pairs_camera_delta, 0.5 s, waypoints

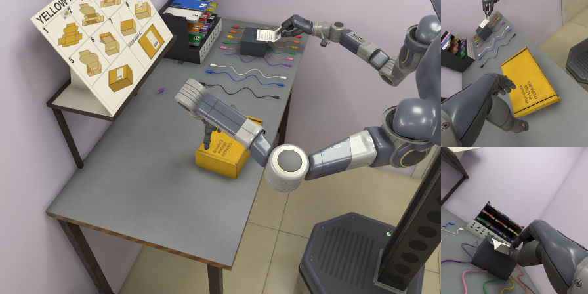R 261 -493 1713, -78 27 57, -58 -65 -49, 0, tips 14 43 123, 16 53 125, 6 44 66, -10 41 58, -21 40 53. L -24 -32 1213, -3 78 63, -35 58 -73, 76, tips 15 -1 125, 21 -92 126, 4 -93 125, -12 -93 121, -28 -94 107. Base. Camera 1005, -2 -69 -73

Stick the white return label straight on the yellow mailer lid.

R: position x=+22 y=-34 z=-44 rotation rx=-2.6 ry=+7.2 rz=-7.2 grip=+1 thumb thumb_x=+3 thumb_y=+15 thumb_z=-7 index index_x=+4 index_y=-20 index_z=-9 middle middle_x=+0 middle_y=+1 middle_z=-3 ring ring_x=-1 ring_y=+1 ring_z=-1 little little_x=+0 little_y=+1 little_z=-2 | L: position x=+0 y=+0 z=+0 grip=+1 thumb thumb_x=+0 thumb_y=+0 thumb_z=+0 middle middle_x=+0 middle_y=+0 middle_z=+0 ring ring_x=+0 ring_y=+0 ring_z=+0 little little_x=+0 little_y=+0 little_z=+0 | base forward=+0 left=+0 turn_left=+0.0
